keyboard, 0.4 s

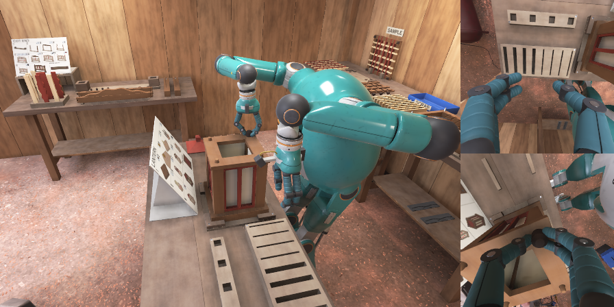R 70 524 1001, 5 100 -2, 99 -5 -12, 13, tips 0 -14 143, 12 16 145, -12 16 145. L 136 476 563, 1 100 0, -22 0 98, 49, tips 0 34 145, 12 -33 146, -12 -32 146. Base. Camera 766, 0 53 85, 100 1 0

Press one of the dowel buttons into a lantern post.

R> r6 x13 thumb 0 -24 14 index 0 19 8 middle 0 19 9
